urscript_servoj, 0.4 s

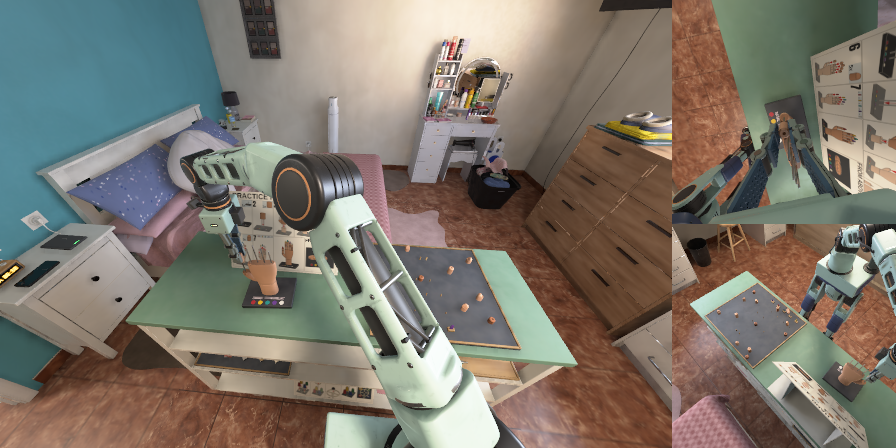R joints -37 49 23 62 -18 73 -36, 448 471 1031, 0 0 -100, 100 6 0, 17. Torso joints 397. Base. Camera 5 142 1543, 76 6 -65, 8 -100 0
servoj([-0.6379, 0.8553, 0.4080, 1.0761, -0.3193, 1.2664, -0.6214])
rq_move(224)
set_torso([0.397])
set_base([0.000, 0.000, 0.0000])

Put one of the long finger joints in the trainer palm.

servoj([-0.6377, 0.8767, 0.4009, 1.1096, -0.3260, 1.2115, -0.6141])
rq_move(234)
set_base([0.000, 0.000, -0.0001])
